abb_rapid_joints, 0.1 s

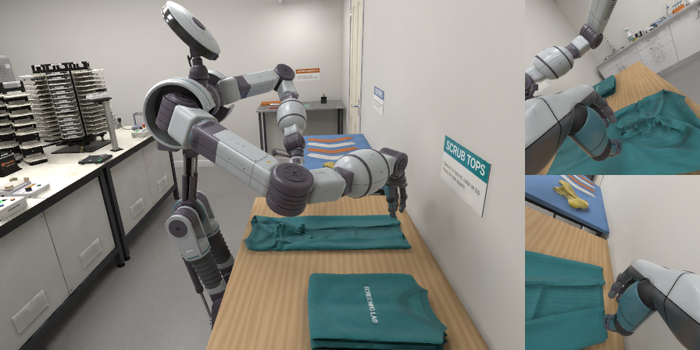R joints 73 34 -73 82 74 -55 -18, 772 -73 140, 4 -9 -100, 50 86 -6, 36, tips 21 30 153, 30 86 155, 6 86 155. L joints 110 53 -141 132 38 -5 29, 388 67 149, 3 -24 -97, -16 96 -24, 36, tips 22 -30 153, 30 -87 154, 6 -87 154. Torso joints 558. Base. Camera 436 -1324 763, -13 93 -35, 99 11 -7
T_ROB_R: MoveAbsJ [72.6,34.2,-72.8,82.2,74.1,-54.8,-18.3], vmax, fine, tool0;
T_ROB_R: g_MoveTo 36.1;
T_ROB_R: Set_thumb [21.3,29.8,153.2];
T_ROB_R: Set_index [29.9,86.2,154.7];
T_ROB_R: Set_middle [5.5,86.5,154.8];
T_ROB_L: MoveAbsJ [110.3,53.3,-141.0,132.2,37.6,-5.1,29.0], vmax, fine, tool0;
T_ROB_L: g_MoveTo 36.5;
T_ROB_L: Set_thumb [21.6,-29.8,153.2];
T_ROB_L: Set_index [29.5,-86.7,154.1];
T_ROB_L: Set_middle [5.9,-86.6,154.4];
Set_torso [558.5];
Set_base [0.0,0.0,0.0];

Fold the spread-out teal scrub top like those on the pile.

T_ROB_R: MoveAbsJ [71.5,35.7,-72.1,84.2,71.1,-53.1,-12.2], vmax, fine, tool0;
T_ROB_R: Set_thumb [21.2,30.2,153.4];
T_ROB_R: Set_index [29.8,85.8,154.5];
T_ROB_R: Set_middle [5.5,86.6,154.8];
T_ROB_L: MoveAbsJ [109.7,55.0,-137.6,129.2,39.8,-8.5,32.0], vmax, fine, tool0;
T_ROB_L: Set_thumb [21.6,-29.6,153.2];
T_ROB_L: Set_index [29.5,-86.8,154.1];
T_ROB_L: Set_middle [6.0,-86.7,154.4];
Set_base [-0.1,0.0,0.0];
